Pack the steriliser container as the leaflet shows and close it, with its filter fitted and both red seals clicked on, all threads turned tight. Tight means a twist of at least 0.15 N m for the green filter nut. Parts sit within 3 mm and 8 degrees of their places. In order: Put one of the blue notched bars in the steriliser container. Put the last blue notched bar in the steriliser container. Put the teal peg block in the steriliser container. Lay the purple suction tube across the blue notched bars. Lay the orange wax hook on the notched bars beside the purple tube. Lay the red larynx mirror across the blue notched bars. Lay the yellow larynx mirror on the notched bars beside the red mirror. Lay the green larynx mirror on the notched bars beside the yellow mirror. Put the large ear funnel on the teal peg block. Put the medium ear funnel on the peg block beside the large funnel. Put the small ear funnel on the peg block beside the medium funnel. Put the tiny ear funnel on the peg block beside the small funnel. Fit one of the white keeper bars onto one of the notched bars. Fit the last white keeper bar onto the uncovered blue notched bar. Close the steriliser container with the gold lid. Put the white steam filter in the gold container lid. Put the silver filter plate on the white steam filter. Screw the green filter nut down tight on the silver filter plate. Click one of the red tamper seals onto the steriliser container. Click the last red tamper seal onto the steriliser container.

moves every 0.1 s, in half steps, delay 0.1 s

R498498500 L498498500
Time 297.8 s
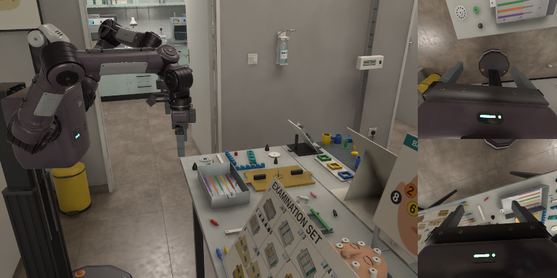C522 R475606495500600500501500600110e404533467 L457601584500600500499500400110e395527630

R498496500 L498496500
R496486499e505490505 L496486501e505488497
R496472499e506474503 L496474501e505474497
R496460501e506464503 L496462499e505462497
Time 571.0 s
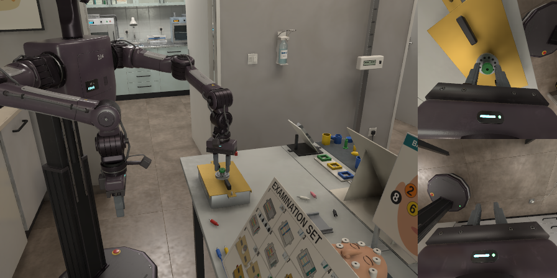C522 R431639457500600500517500401028e362543450 L509655548501600499401501517035e470562608

L498496502500398500500e496498489
L497500503500396500500e496500489
L497498503500396500500e496500491
L497498505498396500500e499504494
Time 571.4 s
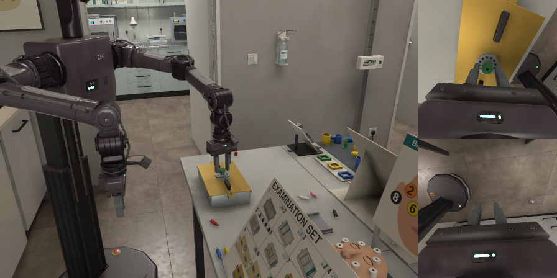C522 R431639457500600500517500401028e362543449 L509655548501600500418501442035e470562607

L497498505498396500500e500502490
L497498505500404500500
L497498503500440500500
hold
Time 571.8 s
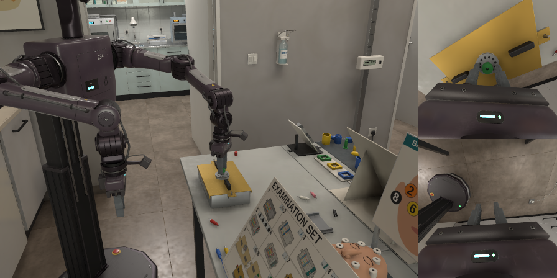C522 R431639457500600500517500401028e362542449 L509655548501600500477500403035e470563608

hold
L499498504500500500465
hold
hold
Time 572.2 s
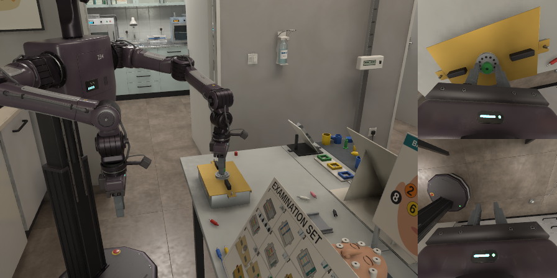C522 R431639457500600500517500401028e362542449 L509655548500600500481500402035e470563608

hold
hold
hold
L497498503498508500500
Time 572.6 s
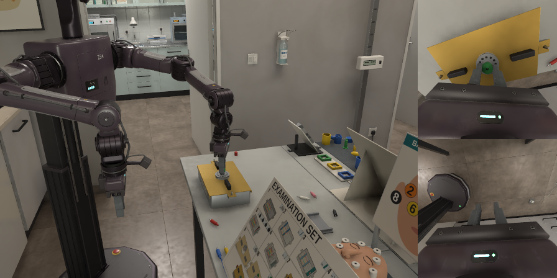C522 R431639457500600500517500401028e362542449 L509655548500600500481500402024e470563607

L497498503498546500500
L497498503500586500500
L497498503500602500500e499476484
L497498503500604500500
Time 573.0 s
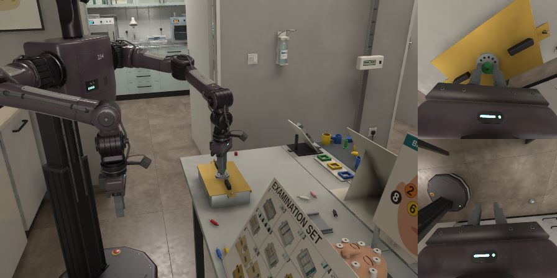C522 R431639457500600500517500401028e362542449 L509655548500600500441500419024e470559607

L497498503500606498500
L497498503500606498500
L499498504500606500500
L499498504500606498500
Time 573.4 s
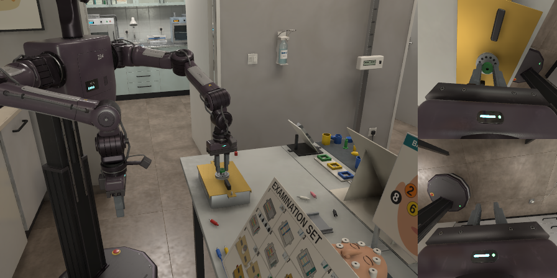C522 R431639457500600500517500401028e362542449 L509655548500600499401500486024e471555606

L499498504500606498500e498474482
L498498502502606498500
L498498502502606498500e492490483
L498498502500604498500e498500492
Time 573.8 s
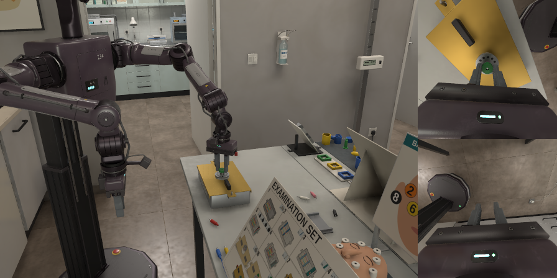C522 R431639457500600500517500401028e362542449 L509655548500600500422500562024e470550604

L499498504500604500500e498504492
L499498504500606500500e498506492
L499498504500606500500e496506493
L499498504500606500500e500506490
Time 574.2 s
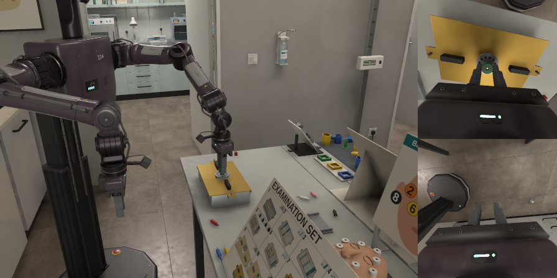C522 R431639457500600500517500401028e362543450 L509655548500600500490500600024e470550604

L498498502500606500500e498506490
Re506498499 L498498502500606500500e498506490
L498498502500606500500e498506490
Re511496502 L498498502500606498500e498504492
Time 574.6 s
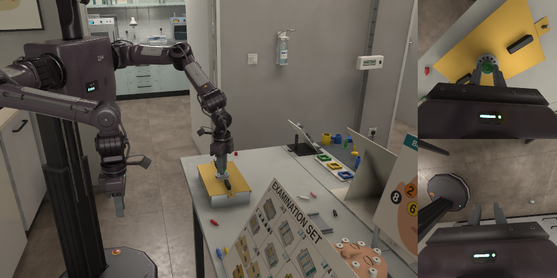C522 R431638457500600500517500401028e362543450 L509655548500600500565500576024e470550604

L497498503500606498500e499504494
L498498502500606500500e498506490
Re508502500 L497498505500606500500e498504492
L497498505500606498500e501504496
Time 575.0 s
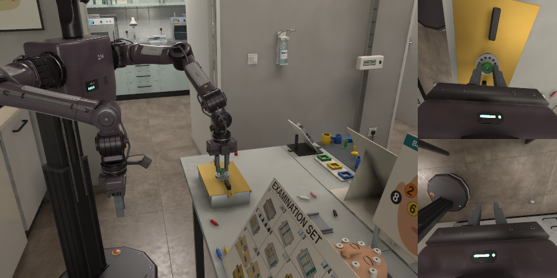C522 R431639457500600500517500401028e362543450 L509655548500600500600500505024e470550604

L498498502500606498500e498502492
L497498505500600500500
L497498505500562500500
hold
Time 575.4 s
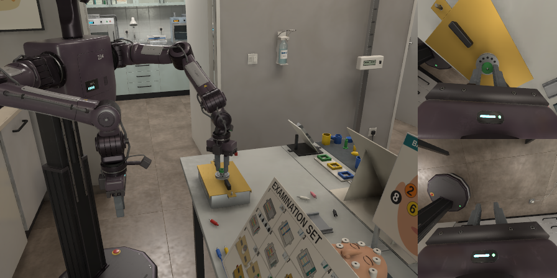C522 R431639457500600500517500401028e362543449 L509655548501600499577499436024e470548604

hold
L498496502500500500500
hold
L498496502500500500511
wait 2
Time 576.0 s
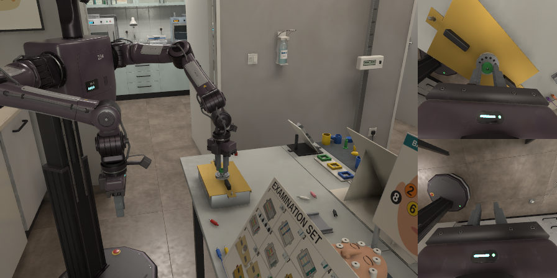C522 R431639457500600500517500401028e362543450 L509655548501600499575499434024e470548603

hold
L497498505
hold
L497500505500498500500
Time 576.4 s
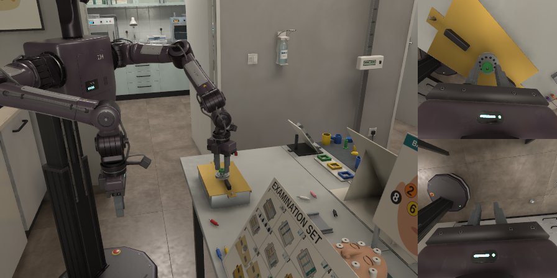C522 R431639457500600500517500401028e362543450 L509655548501600500575499434035e470548603

L499500504500484500500
L499500504500466500500
L497500503500438500500
L497498503498412500500
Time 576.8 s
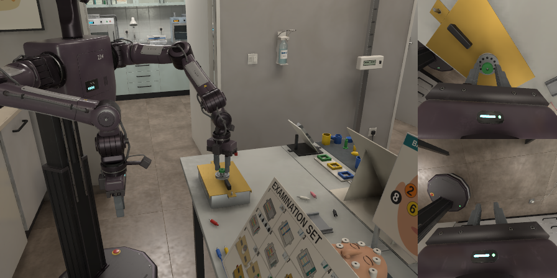C522 R431639457500600500517500401028e362543450 L509655548501600500590499456035e470550604

L499498504498400500500
L499498504500396500500
L497500503500398500500
L497500503498398500500
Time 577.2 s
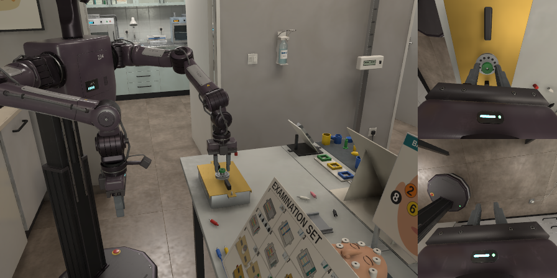C522 R431639457500600500517500401028e362543450 L509655548501600500595499531035e471555606

L498498502498398500500
L499498504500398500500
L497498505500398500500
L497498503500398500500
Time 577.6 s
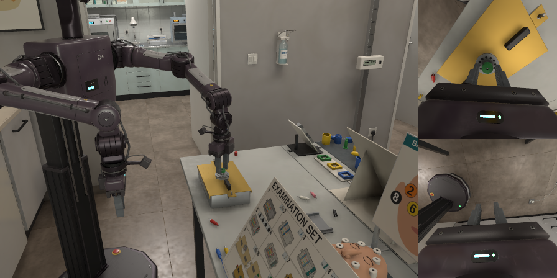C522 R431639457500600500517500401028e362543450 L509655548501600500545500589035e470560608

L497500503498398500500e498512490
L497500503498396500500e499500488
L499498504500396500500
L497498503500398500500e496504489
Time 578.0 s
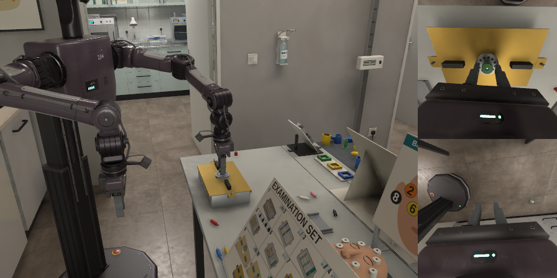C522 R431639457500600500517500401028e362543450 L509655548501600500469500595035e470562608

L497498503498398500500e499500488
L499496504498398500500
L497498505498398500500e498502490
L497500505500398502500
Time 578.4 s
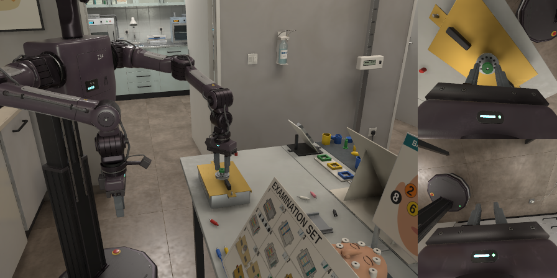C522 R431639457500600500517500401028e362542450 L509655549501600499411501546035e470562608

L498498502500398500500e498500482
L497500503500398500500e498500490
L498496502500398500500e496502491
L497496505498396500500e498502492
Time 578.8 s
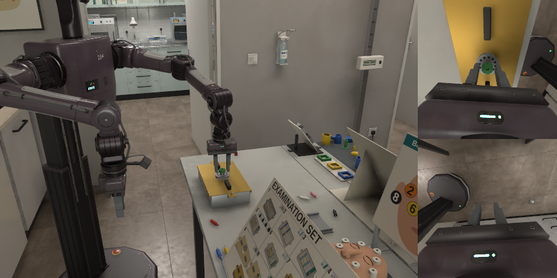C522 R431639457500600500517500401028e362543449 L509655548501600500405501470035e470562608

L497500505498396500500e498496492
L497500505498398500500
L497498503500398500500e496504489
L497498505500404502500
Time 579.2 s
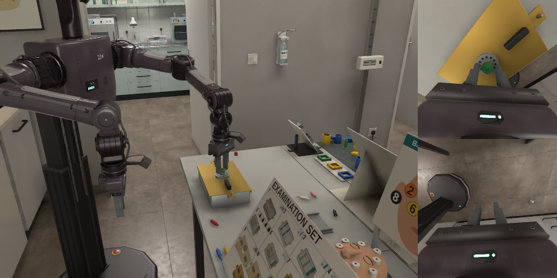C522 R431639457500600500517500401028e362543449 L508655549501600500454500411035e470562608

L498496502498440500500
hold
L499498504500498500500
L499498504500500500492
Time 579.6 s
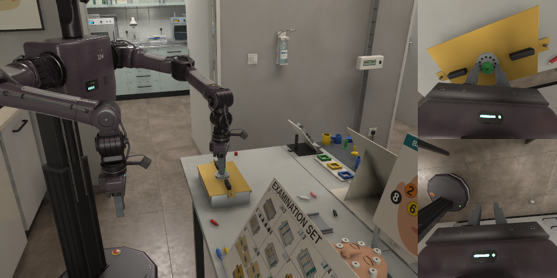C522 R431639457500600500517500401028e362543450 L509655549500600500479500402035e470563608

hold
hold
hold
L497500503500502500492
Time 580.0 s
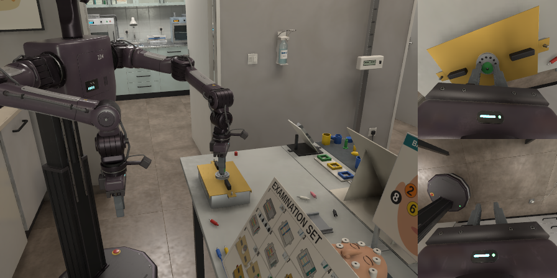C522 R431639457500600500517500401028e362543450 L509655548501600499479500402027e470563608

hold
L497500503500500500500
hold
L497500505500500500492
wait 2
L497500503500542500500
